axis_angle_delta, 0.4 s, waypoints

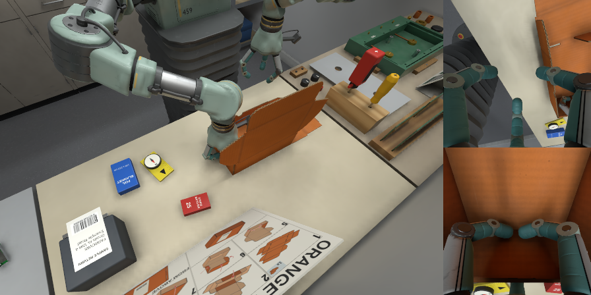R 522 -172 9, 0 0 -100, 85 -53 0, 12, tips 0 -15 130, 11 5 129, -13 7 130. L 388 62 132, 1 -5 -100, 99 15 0, 64, tips 0 39 141, 35 -20 142, -35 -20 142. Base. Camera 807 -365 578, -46 30 -84, 54 84 1

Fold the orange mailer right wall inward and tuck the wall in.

right position: -0.2 -0.5 -0.3; rotation: -0.02 0.09 1.00 1.0; gripper: 1.5; thumb: 0.0 -0.3 0.0; index: 0.1 -0.1 0.0; middle: -0.2 0.1 0.0
left position: -2.6 0.6 -2.2; rotation: 0.34 0.04 -0.94 8.1; gripper: 6.4; thumb: 0.0 0.1 0.1; index: 0.0 0.0 0.1; middle: 0.0 -0.1 0.2
base: 0.0 -0.1 0.0
